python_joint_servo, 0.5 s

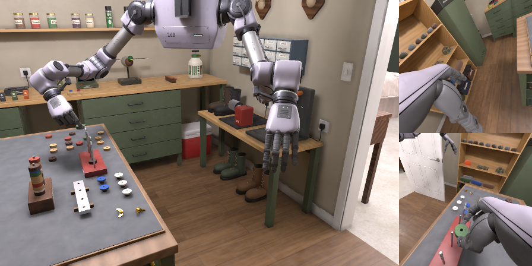R joints 2 44 101 83 -84 -28, 396 -352 189, -33 26 -91, 69 72 -4, 14, tips 14 26 124, 22 65 126, 5 44 63, -12 42 56, -28 40 51. L joints 24 25 91 25 -78 0, 592 425 254, 0 0 -100, -100 0 0, 96, tips 15 12 123, 26 -105 124, 5 -106 125, -16 -106 122, -40 -102 103. Torso joints 754. Base. Camera 1306 455 584, -89 -29 -36, -31 95 0
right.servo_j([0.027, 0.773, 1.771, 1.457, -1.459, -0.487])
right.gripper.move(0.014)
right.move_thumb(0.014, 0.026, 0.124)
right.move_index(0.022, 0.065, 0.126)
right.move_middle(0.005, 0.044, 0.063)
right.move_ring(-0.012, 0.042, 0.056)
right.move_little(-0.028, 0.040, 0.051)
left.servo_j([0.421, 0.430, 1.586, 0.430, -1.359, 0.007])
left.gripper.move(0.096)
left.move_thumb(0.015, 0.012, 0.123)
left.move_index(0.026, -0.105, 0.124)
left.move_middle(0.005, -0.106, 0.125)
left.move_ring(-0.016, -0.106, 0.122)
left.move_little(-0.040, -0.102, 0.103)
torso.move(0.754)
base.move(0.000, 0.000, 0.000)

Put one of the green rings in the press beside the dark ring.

right.servo_j([-0.040, 0.774, 1.837, 1.444, -1.416, -0.464])
right.gripper.move(0.000)
right.move_thumb(0.017, 0.036, 0.122)
right.move_index(0.021, 0.054, 0.123)
right.move_middle(0.005, 0.045, 0.062)
right.move_ring(-0.012, 0.043, 0.055)
right.move_little(-0.028, 0.041, 0.051)
